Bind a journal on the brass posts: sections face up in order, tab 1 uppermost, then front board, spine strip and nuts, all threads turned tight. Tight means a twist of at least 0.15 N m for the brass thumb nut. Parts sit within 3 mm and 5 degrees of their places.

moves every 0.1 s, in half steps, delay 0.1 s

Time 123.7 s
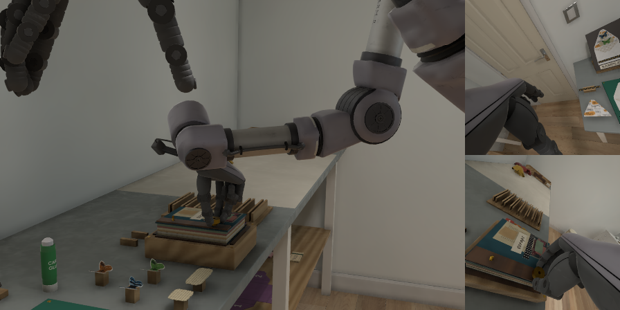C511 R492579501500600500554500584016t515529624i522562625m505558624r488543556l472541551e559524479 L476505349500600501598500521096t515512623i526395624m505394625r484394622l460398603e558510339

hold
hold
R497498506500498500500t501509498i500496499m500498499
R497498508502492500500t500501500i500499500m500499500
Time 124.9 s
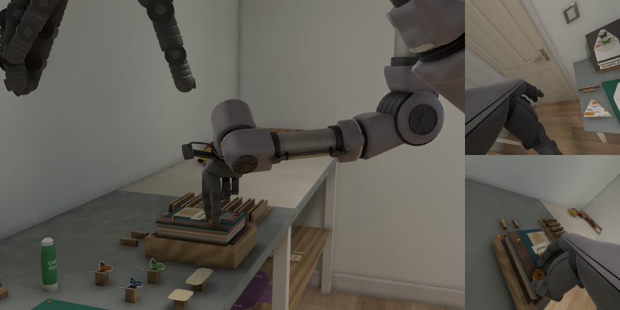C511 R491578501500600500478500598024t516525624i522566625m505562625r488543556l472541551e581525481 L476504349500600501598500521096t515512623i526395624m505394625r484394622l460398603e558510339

R500500500500388502500t499501500i500501500m500504500r500498504l500498504
R500500498500388502500m500504500r500497507l500499504
R498498498498388502500t499501501l500499504
R498498498498390500500i500501500m500502501r500499506l500499505
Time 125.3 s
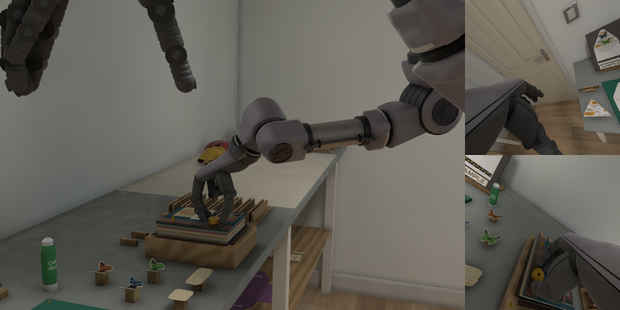C511 R491578501500600501414500550028t516524624i522567625m505566624r488542558l472539553e594521498 L476505349500600501598500521096t515512623i526395624m505394625r484394622l460398603e558510339

R500498498500388500500
R500500498498388500500r500500503l500499504
R502500498498388500500l500499502
R500498500498392500500
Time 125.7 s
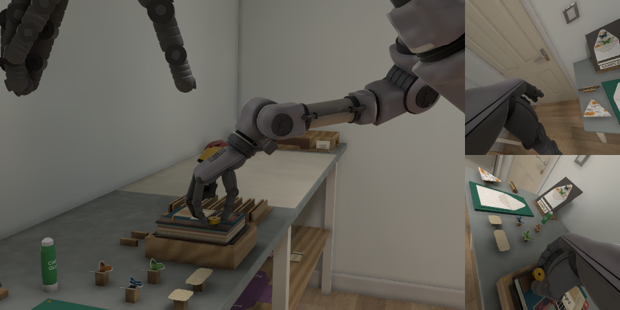C511 R491578501500600501408501462029t515525624i522568625m505569625r489540565l473538558e591512522 L476505349500600501598500521096t515512623i526395624m505394625r484394622l460398603e558510339

R500498500498390498500
R500498498498390498500
R500498498496388497500
R502498498496390497500
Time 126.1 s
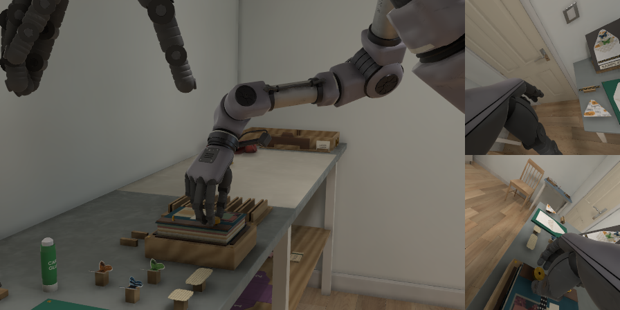C511 R491578501499600502464501407029t515525624i522569625m505569625r489540566l473537560e575507534 L476505349500600501598500521096t515512623i526395624m505394625r484394622l460398603e558510339

R502500498498388498500
R502500498500394498500
R500500498501414496500
R500500500501440496500
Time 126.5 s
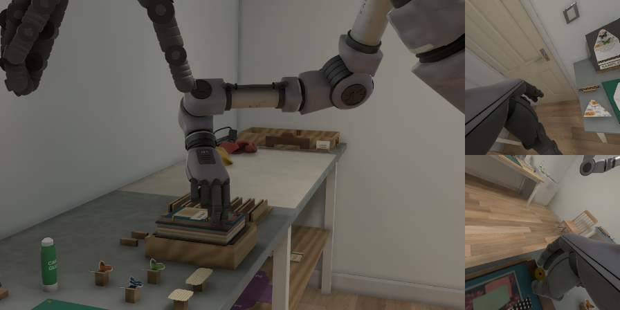C511 R492579501498600500532501405029t515525624i522569625m505569625r489540566l473537560e558513522 L476505349500600500598500521096t515512623i526395624m505394625r484394622l460398603e558510339

R502500500501468496500
hold
hold
hold
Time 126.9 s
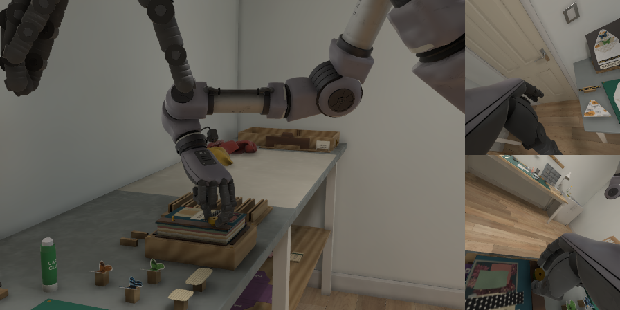C511 R492579501499600500565500424029t515525624i522569625m505569625r489540566l473537560e552515515 L476505349500600501598500521096t515512623i526395624m505394625r484394622l460398603e558510339

hold
hold
R498500498
hold
hold
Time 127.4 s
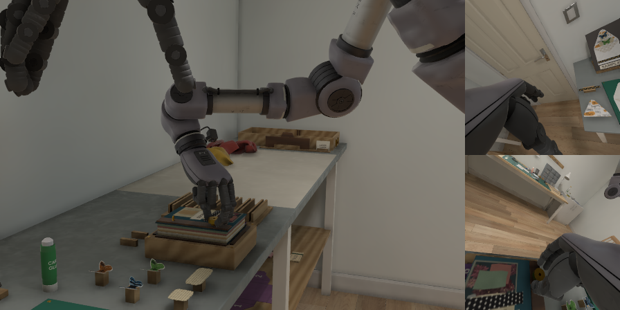C511 R492579500500600500565500424029t515525624i522569625m505569625r489540566l473537560e551515514 L476505349500600501598500521096t515512623i526395624m505394625r484394622l460398603e558510339

hold
Rt500502500i500499500m500498500
R500500500500502500500t500506500i500496500m500495500
Rm500495500
R500502500500502500500t500501500i500496500m500495500
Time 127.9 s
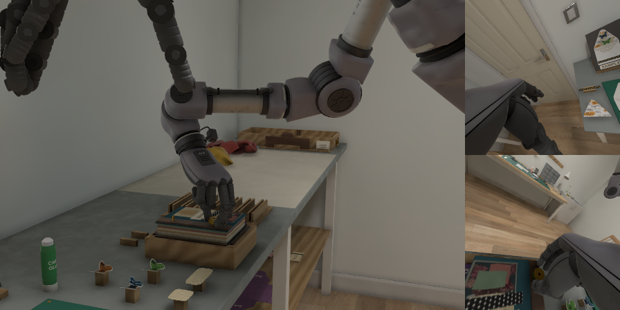C511 R492579500500600500564500423026t515526625i522567625m505567625r489540566l473537560e551515514 L476505349500600501598500521096t515512623i526395624m505394625r484394622l460398603e558510339

R502502498500506500500t500499500i500496501m500495500
R502500498500510500500i500496500m500495500
R500500500500522500500i500495500m500495500
R498500500500540500500i499493500m500497500
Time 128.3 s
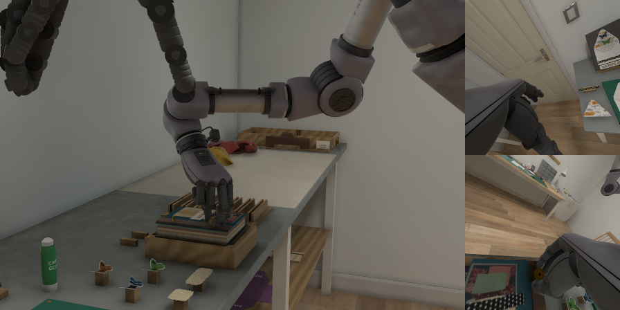C511 R492579500500600500561500421021t515526625i522562626m505561626r489540566l473537560e552515515 L476505349500600501598500521096t515512623i526395624m505394625r484394622l460398603e558510339

R500500502500570502500t500506499i500498499m500499499
R498500502500594502500t501512497i500496498m500497498r500500498l500500498
R500500502500608500500t502517496i500494497m500495497r500500497
R498500500498610502500t503516496i499492498m500493497l500500497
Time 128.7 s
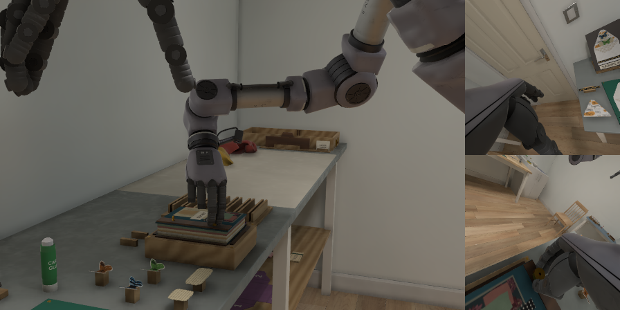C511 R492579500500600501509501400017t514528624i522561625m505559625r489540565l473537559e562511526 L476505349500600501598500521096t515512623i526395624m505394625r484394622l460398603e558510339

R498500500498612502500i499491497r500500497
R500500500498608502500m500493497r500500497l500500498
R500500500500610502500l500500498
R500500500500610502500r500500497l500500498
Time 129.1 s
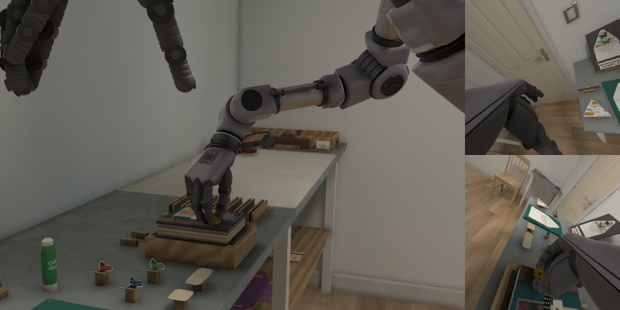C511 R491579501501600500433501426016t514529624i522561625m505558625r489540561l473537556e579507533 L476505349500600501598500521096t515512623i526395624m505394625r484394622l460398603e558510339

R498500500500608502500
R498500500502608502500r500501497l500501498
R500500500502612502500
R500500502502612502500
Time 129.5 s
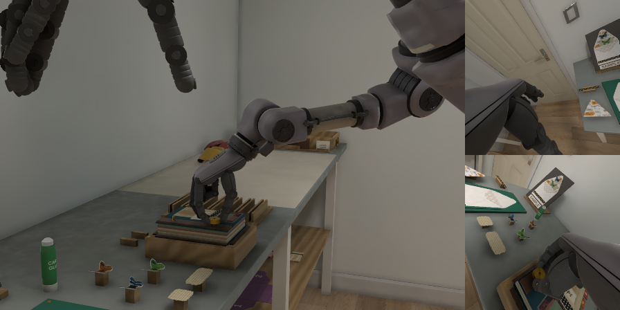C511 R491579501501600499401501485016t514529624i522561625m505558625r489540559l473538554e594515516 L476505349500600501598500521096t515512623i526395624m505394625r484394622l460398603e558510339

R500500502502612500500r500501498l500501498
R500500500504612501500
R500498500504612501500
R500498500502612500500
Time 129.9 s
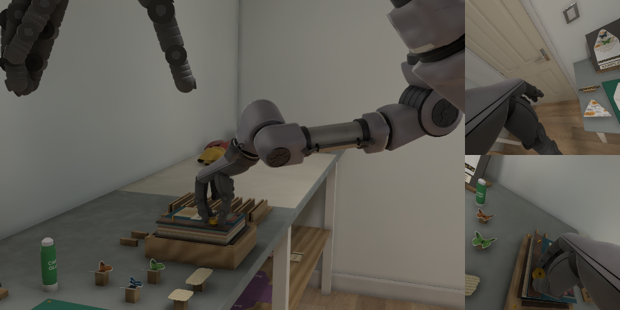C511 R491579501499600499427500569016t514529624i522561625m505558625r488542556l473539552e592522492 L476505349500600501598500521096t515512623i526395624m505394625r484394622l460398603e558510339

R500500500500612498500t503515496m500494498r500501500l500501499
R500498500500610498500
R500498500502610498500
R500498500502606498500
